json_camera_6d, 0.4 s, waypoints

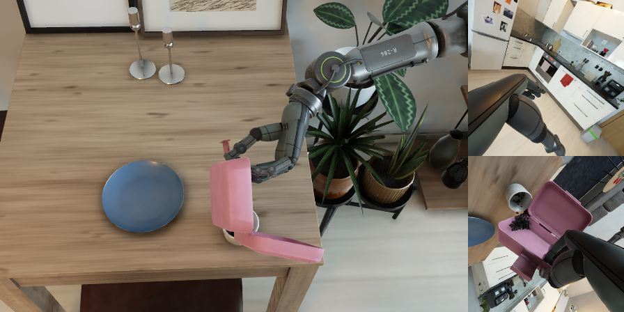R -2 8 963, -95 26 -20, 25 97 6, 0, tips 18 49 146, 25 63 148, 5 63 147, -15 63 145, -33 75 130. L -63 768 359, -81 -8 57, 41 -77 48, 114, tips 18 13 147, 25 -124 148, 5 -124 149, -15 -125 145, -33 -123 122. Camera 1837, 3 -54 -84
{"right": {"position": [-0.002, 0.008, 0.963], "rotation": [-0.206, -0.007, 0.978, 0.251, 0.966, 0.060], "gripper": 0.000, "thumb": [0.018, 0.049, 0.146], "index": [0.025, 0.063, 0.148], "middle": [0.005, 0.063, 0.147], "ring": [-0.015, 0.063, 0.145], "little": [-0.033, 0.075, 0.130]}, "left": {"position": [-0.063, 0.768, 0.359], "rotation": [-0.406, -0.631, -0.661, 0.413, -0.772, 0.483], "gripper": 0.114, "thumb": [0.018, 0.013, 0.147], "index": [0.025, -0.124, 0.148], "middle": [0.005, -0.124, 0.149], "ring": [-0.015, -0.125, 0.145], "little": [-0.033, -0.123, 0.122]}}

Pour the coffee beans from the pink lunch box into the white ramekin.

{"right": {"position": [0.003, 0.007, 0.962], "rotation": [-0.246, 0.008, 0.969, 0.240, 0.969, 0.053], "gripper": 0.000, "thumb": [0.020, 0.080, 0.131], "index": [0.023, 0.039, 0.135], "middle": [0.006, 0.058, 0.144], "ring": [-0.015, 0.061, 0.145], "little": [-0.035, 0.071, 0.129]}, "left": {"position": [-0.063, 0.768, 0.359], "rotation": [-0.406, -0.631, -0.661, 0.413, -0.772, 0.483], "gripper": 0.114, "thumb": [0.018, 0.013, 0.147], "index": [0.025, -0.124, 0.148], "middle": [0.005, -0.124, 0.149], "ring": [-0.015, -0.125, 0.145], "little": [-0.033, -0.123, 0.122]}}
